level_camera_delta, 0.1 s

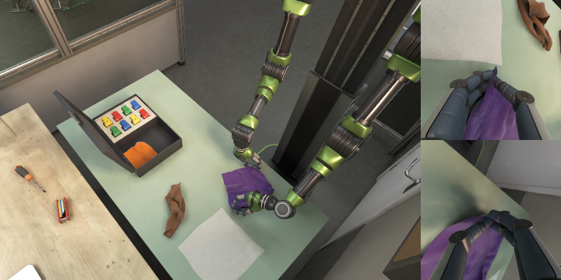R 260 1195 641, 63 74 -25, 74 -67 -11, 0, tips 0 -5 147, 12 6 148, -12 6 148. L 150 1200 436, -62 79 3, -52 -44 73, 0, tips 0 6 147, 12 -4 148, -12 -5 148. Base. Camera 2084, 2 83 55, 100 -3 0

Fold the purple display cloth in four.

R499491504489484513500t500509496i500493497m500493497 L500500500500500500501t500492496i500506497m500509496 B500500500
